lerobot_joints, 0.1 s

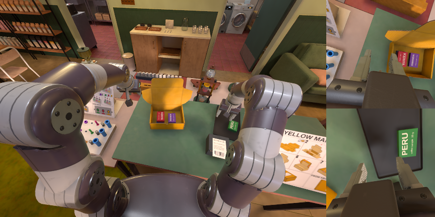R joints 23 20 22 88 -4 42 5, 468 -369 99, 10 -9 -99, -42 -90 4, 65. L joints -6 6 1 110 -3 30 6, 506 149 256, 53 -3 -85, -3 -100 1, 40. Torso joints 578. Base. Head 0 49. Camera 20 -1 679, 66 0 -75, 0 -100 0
{"right_j1.pos": 22.6, "right_j2.pos": 20.2, "right_j3.pos": 22.4, "right_j4.pos": 88.0, "right_j5.pos": -3.7, "right_j6.pos": 42.2, "right_j7.pos": 4.9, "right_grip.pos": 69, "left_j1.pos": -5.8, "left_j2.pos": 6.0, "left_j3.pos": 1.2, "left_j4.pos": 110.2, "left_j5.pos": -3.0, "left_j6.pos": 30.4, "left_j7.pos": 6.4, "left_grip.pos": 43, "t1.pos": 578.3, "forward.pos": 0.0, "left.pos": 0.0, "turn_left.pos": 0.0, "pan.pos": 0.0, "tilt.pos": 48.7}

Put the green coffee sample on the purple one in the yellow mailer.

{"right_j1.pos": 29.8, "right_j2.pos": 21.4, "right_j3.pos": 22.5, "right_j4.pos": 86.6, "right_j5.pos": -2.0, "right_j6.pos": 39.4, "right_j7.pos": 1.4, "right_grip.pos": 69, "left_j1.pos": -5.8, "left_j2.pos": 6.0, "left_j3.pos": 1.2, "left_j4.pos": 110.2, "left_j5.pos": -3.1, "left_j6.pos": 30.5, "left_j7.pos": 6.5, "left_grip.pos": 43, "t1.pos": 578.3, "forward.pos": -0.1, "left.pos": 0.1, "turn_left.pos": 0.0, "pan.pos": 0.0, "tilt.pos": 48.7}
